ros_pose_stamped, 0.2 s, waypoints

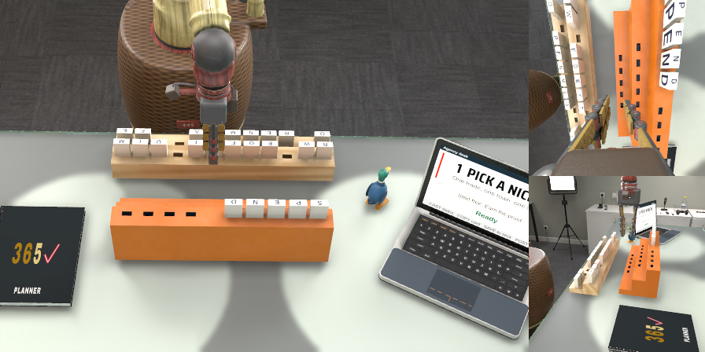R 597 52 197, 1 0 -100, 100 -6 1, 28. Camera 1821 -1 1590, -63 9 -77, 8 100 4
pose: {position: {x: 0.5974, y: 0.0524, z: 0.1972}, orientation: {x: 0.727, y: 0.686, z: 0.003, w: 0.004}}
gripper: {position: 0.0279}

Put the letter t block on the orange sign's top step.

pose: {position: {x: 0.5492, y: 0.0377, z: 0.1798}, orientation: {x: 0.727, y: 0.686, z: -0.001, w: 0.002}}
